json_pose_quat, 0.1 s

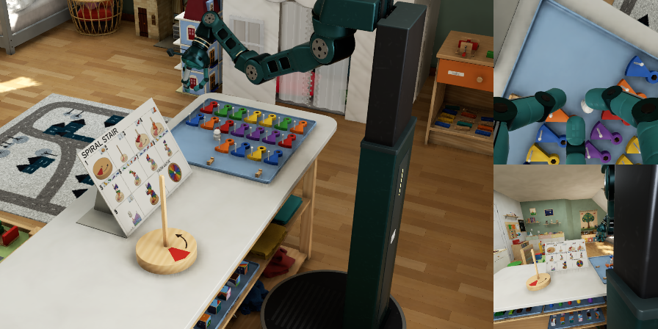R 637 -124 250, 22 2 -98, -4 -100 -3, 21, tips 0 -19 153, 16 10 152, -16 9 152. Base. Camera -529 1862 1327, 37 -77 -52, -90 -43 1
{"arm": {"position": [0.637, -0.124, 0.250], "rotation": [0.012, -0.994, 0.022, -0.108], "gripper": 0.021, "thumb": [0.000, -0.019, 0.153], "index": [0.016, 0.010, 0.152], "middle": [-0.016, 0.009, 0.152]}, "base": [0.000, 0.000, 0.000]}

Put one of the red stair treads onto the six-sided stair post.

{"arm": {"position": [0.615, -0.162, 0.211], "rotation": [-0.003, -0.979, 0.204, -0.023], "gripper": 0.022, "thumb": [0.000, -0.020, 0.152], "index": [0.017, 0.009, 0.152], "middle": [-0.017, 0.009, 0.152]}}
